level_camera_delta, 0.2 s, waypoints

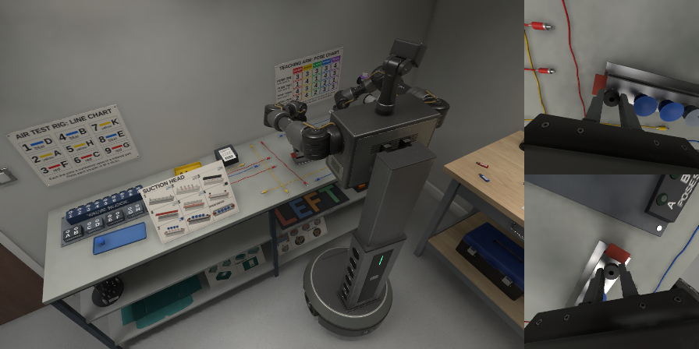R 381 1157 1483, 0 100 0, 86 0 -51, 26. L 136 1157 1411, -1 100 0, 96 1 29, 26. Base. Camera 1248, -5 69 72, 100 7 0

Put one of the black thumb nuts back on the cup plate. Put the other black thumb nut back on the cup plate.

R500500500500500500496 L500500500500500500495 B500500501
